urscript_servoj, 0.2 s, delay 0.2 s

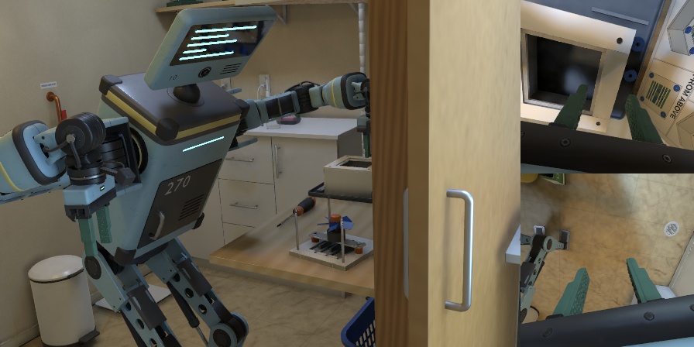R joints 127 103 -72 129 105 -109 5, 290 -473 172, 0 0 -100, 39 -92 0, 50. L joints 137 80 -97 100 -86 99 -70, 450 502 126, -1 0 -100, 100 0 -1, 50. Torso joints 355. Base. Camera 1098 -1105 542, -54 80 -26, 83 55 -7
servoj([2.2141, 1.8052, -1.2508, 2.2539, 1.8296, -1.9111, 0.0887]) # right
rq_move(138) # right
servoj([2.3916, 1.4046, -1.6911, 1.7454, -1.4965, 1.7270, -1.2290]) # left
rq_move(138) # left
set_torso([0.355])
set_base([0.000, 0.000, 0.0000])

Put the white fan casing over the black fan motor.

servoj([2.3245, 1.4176, -1.7124, 1.7601, -1.5241, 1.6436, -1.2306]) # left
set_base([0.000, 0.000, 0.0001])
